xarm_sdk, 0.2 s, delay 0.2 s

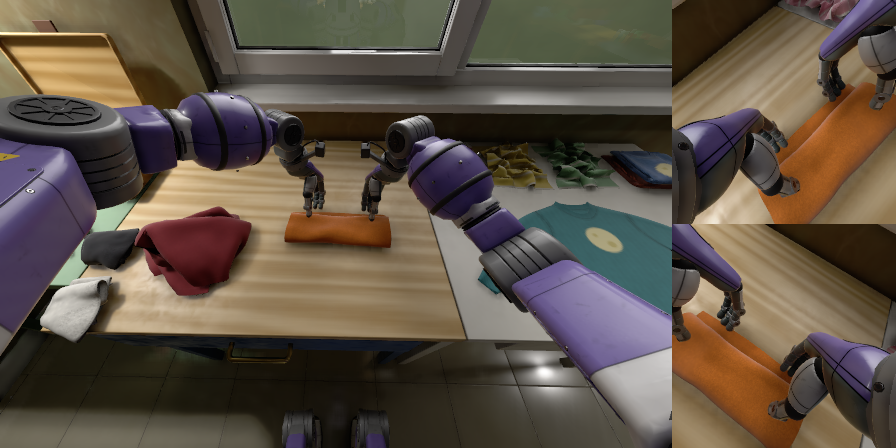R 557 -88 837, -48 14 -86, 88 10 -47, 50, tips 15 14 124, 21 79 126, 4 79 125, -12 79 122. L 568 59 836, -51 -1 -86, -82 31 48, 50, tips 15 -14 125, 21 -79 126, 4 -79 125, -13 -80 122. Base. Head 0 53. Camera 165 0 1293, 61 0 -80, 0 -100 0
right.set_servo_cartesian([557.1, -88.2, 836.6, -151.4, -10.0, 91.0])
right.set_gripper_position(439)
right.move_thumb(15.0, 14.4, 124.5)
right.move_index(20.9, 79.1, 125.7)
right.move_middle(4.0, 79.0, 125.5)
right.move_ring(-12.4, 79.1, 121.7)
left.set_servo_cartesian([568.5, 59.3, 835.9, 151.1, -9.7, -105.2])
left.set_gripper_position(438)
left.move_thumb(14.7, -14.4, 124.6)
left.move_index(20.8, -79.0, 125.5)
left.move_middle(3.6, -78.8, 125.2)
left.move_ring(-12.7, -79.8, 121.8)
base.move(0.0, 0.0, 0.0)
head.move(0.0, 52.6)

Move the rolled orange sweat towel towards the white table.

right.set_servo_cartesian([561.0, -89.2, 848.9, -167.0, -10.1, 90.9])
right.set_gripper_position(445)
right.move_thumb(14.8, 14.2, 124.8)
right.move_index(20.9, 79.8, 125.8)
right.move_middle(4.1, 79.2, 125.4)
right.move_ring(-12.3, 79.5, 121.7)
left.set_servo_cartesian([573.0, 59.5, 849.3, 166.9, -9.8, -105.3])
left.set_gripper_position(441)
left.move_thumb(15.0, -14.1, 124.8)
left.move_index(20.9, -79.4, 125.5)
left.move_middle(3.6, -79.0, 125.6)
left.move_ring(-12.7, -80.2, 121.9)
base.move(0.0, 0.2, 0.0)
